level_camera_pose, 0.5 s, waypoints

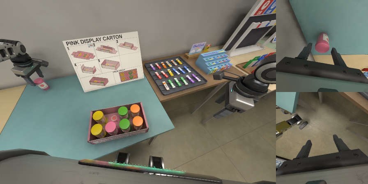R 347 355 189, 0 100 0, 52 0 85, 73. L -623 401 409, -30 95 0, 0 0 -100, 65. Base. Head 6 52. Camera 483, 0 79 61, 100 0 0
R587589297500600500552500585073 L344600352470595500500500400065 B500500500 E500500

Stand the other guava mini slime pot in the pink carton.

L344602352470595500501500400043
